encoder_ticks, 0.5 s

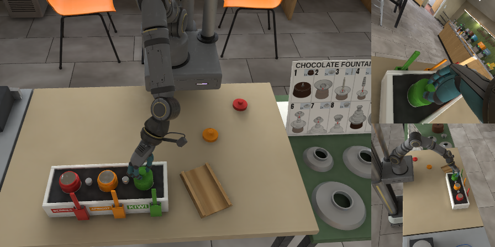R joints 21 37 20 99 108 -39 -80, 563 -105 125, 1 0 -100, 63 -77 1, 18, tips 13 23 104, 19 54 105, 3 54 105. Torso joints 587. Base. Camera 1082 -38 962, -64 7 -77, 7 100 2
2284,2467,2280,3174,3281,1608,1139,18,13,23,104,19,54,105,3,54,105,587,0,0,2048

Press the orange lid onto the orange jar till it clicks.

2248,2357,2317,3270,3344,1518,1215,34,13,16,105,18,63,105,4,62,105,588,0,0,2048
